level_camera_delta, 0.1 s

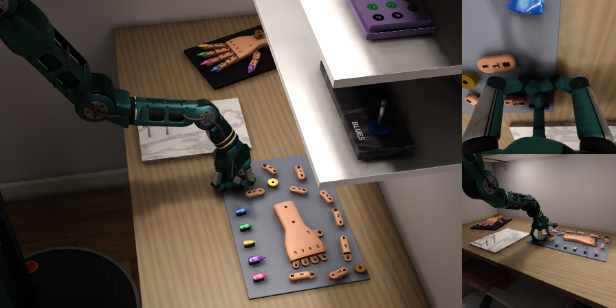R 8 1385 1224, 0 100 0, -93 0 37, 4, tips 0 -7 134, 6 4 136, -15 9 136. Base. Camera 1389, 0 72 70, 100 0 0

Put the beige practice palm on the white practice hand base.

R472500497500503501510t500516484i474487470m529482468 B500500500
